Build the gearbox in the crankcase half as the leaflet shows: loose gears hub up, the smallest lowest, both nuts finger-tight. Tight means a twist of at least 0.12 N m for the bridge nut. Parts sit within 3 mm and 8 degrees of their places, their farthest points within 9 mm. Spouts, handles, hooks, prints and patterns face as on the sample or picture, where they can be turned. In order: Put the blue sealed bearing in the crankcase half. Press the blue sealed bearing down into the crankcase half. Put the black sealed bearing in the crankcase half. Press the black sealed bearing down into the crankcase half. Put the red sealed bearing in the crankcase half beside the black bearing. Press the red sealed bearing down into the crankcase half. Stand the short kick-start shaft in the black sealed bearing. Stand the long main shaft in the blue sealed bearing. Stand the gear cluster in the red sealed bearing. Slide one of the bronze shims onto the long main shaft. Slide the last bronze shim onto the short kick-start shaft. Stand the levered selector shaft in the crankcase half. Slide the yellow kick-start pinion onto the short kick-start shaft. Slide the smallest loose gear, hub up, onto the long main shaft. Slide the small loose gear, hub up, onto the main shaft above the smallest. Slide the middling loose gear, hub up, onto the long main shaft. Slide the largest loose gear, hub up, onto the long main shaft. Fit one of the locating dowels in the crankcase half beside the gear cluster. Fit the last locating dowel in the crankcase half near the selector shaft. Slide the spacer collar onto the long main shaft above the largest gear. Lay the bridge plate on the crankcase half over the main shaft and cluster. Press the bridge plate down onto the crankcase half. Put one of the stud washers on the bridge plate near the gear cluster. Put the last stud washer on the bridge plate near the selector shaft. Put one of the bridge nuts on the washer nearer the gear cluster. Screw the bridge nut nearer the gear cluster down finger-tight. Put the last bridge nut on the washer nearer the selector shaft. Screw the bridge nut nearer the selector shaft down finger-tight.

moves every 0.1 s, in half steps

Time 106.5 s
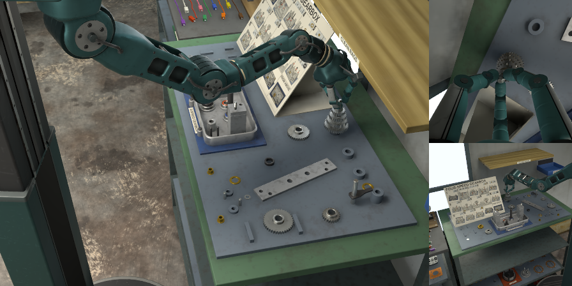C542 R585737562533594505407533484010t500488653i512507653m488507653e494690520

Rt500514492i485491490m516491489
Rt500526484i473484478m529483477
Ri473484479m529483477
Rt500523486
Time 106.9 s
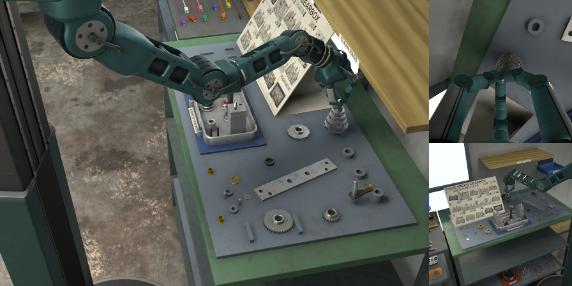C542 R585737562532594505407533484006t500490652i510506651m490506652e494690520

Rm528484479
hold
hold
R500476500
R494456499
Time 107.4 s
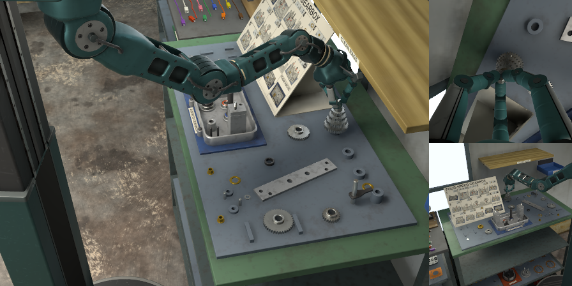C542 R585736562532595505407532484006t500490652i510506651m490506652e494690520

R477450502500504497500t500523485i472484478m530483476
R450458502501506494500t500526483i469482474m533481472
R422476502501508487500t500529480i466480469m535479467
R406496504500512480500t500530478i464479467m537479465
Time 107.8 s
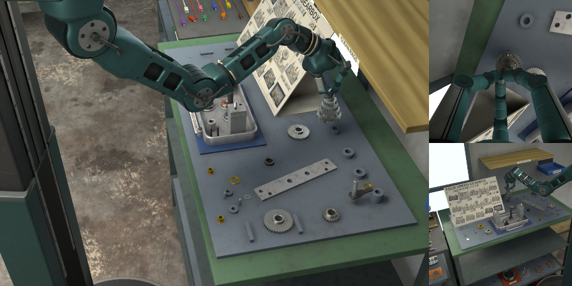C542 R578728562535593505407536487005t500491652i510506651m490506652e486697519

R399506507501514477500
R397506508504512478500i465480467
R401494513505512486500
R408478517504514499500
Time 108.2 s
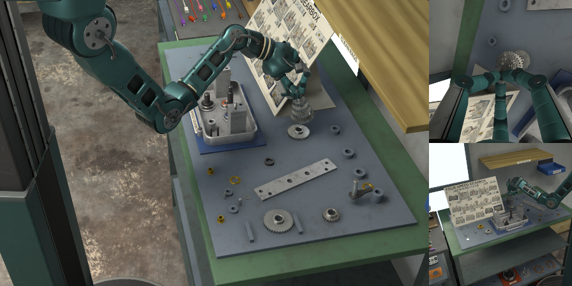C542 R554729564550587502413550497005t500491651i510506651m490506652e467709515

R425464522505514514500
R442462529506514525500
R441476548508516521500
R432492564511520515500
